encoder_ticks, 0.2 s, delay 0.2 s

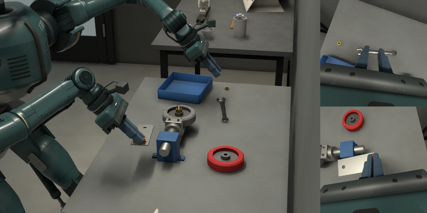R joints 79 39 -80 120 -134 77 63, 504 -71 114, 64 22 -74, 32 -95 0, 3. L joints 114 70 -118 111 -120 63 67, 538 381 124, 61 18 -77, 29 -96 0, 23. Torso joints 257. Base. Camera 1096 -1073 804, -41 79 -46, 89 45 -3
2942,2487,1143,3413,528,2921,2770,3,3348,2841,710,3308,685,2766,2809,23,257,0,0,2048

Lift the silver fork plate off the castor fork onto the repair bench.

2856,2658,1114,3454,480,2770,2695,0,3348,2841,709,3308,684,2766,2810,23,258,0,0,2048
